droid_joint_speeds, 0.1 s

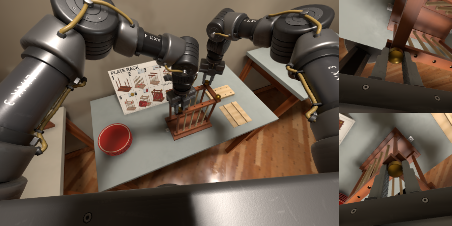R joints 96 17 -116 58 -73 18 -32, 651 -247 1067, 0 0 -100, -26 -97 0, 24. L joints 105 -16 -120 81 -58 19 32, 483 -79 1068, 0 0 -100, 39 -92 0, 24. Torso joints 897. Base. Head -4 56. Camera 121 -5 1580, 56 -4 -83, -8 -100 0

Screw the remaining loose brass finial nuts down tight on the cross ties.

[0.00, 0.02, 0.04, 0.03, -0.02, -0.03, 1.97, 1.00, 0.01, 0.01, 0.02, 0.02, -0.01, 0.00, -1.96, 1.00, -0.006, 0.000, 0.000, 0.00, 0.00, 0.00]
